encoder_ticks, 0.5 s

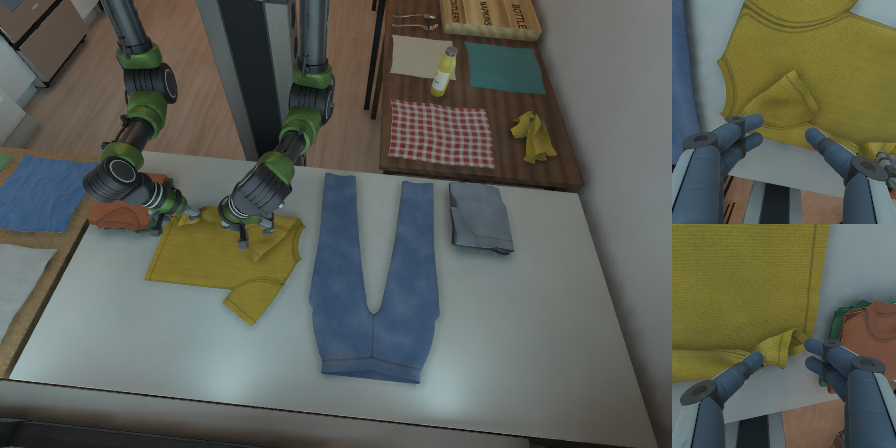R joints -11 4 99 34 -108 112, 427 -110 66, -22 -18 -96, 8 -98 17, 44, tips 0 -31 145, 12 30 147, -12 31 147. L joints -7 5 104 40 -102 122, 458 103 102, -18 0 -98, 18 -98 -3, 45, tips 0 32 146, 12 -31 147, -12 -31 147. Torso joints 657. Base. Camera 826 329 838, -48 -2 -88, -11 99 3
1918,2097,3179,2432,818,3324,44,0,-31,145,12,30,147,-12,31,147,1970,2104,3234,2503,893,3439,45,0,32,146,12,-31,147,-12,-31,147,657,0,0,2048

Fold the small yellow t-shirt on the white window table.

1979,2054,3294,2485,910,3335,45,0,-31,145,12,30,147,-12,30,147,1970,2104,3234,2502,893,3439,46,0,32,146,12,-31,147,-12,-31,147,657,0,0,2048
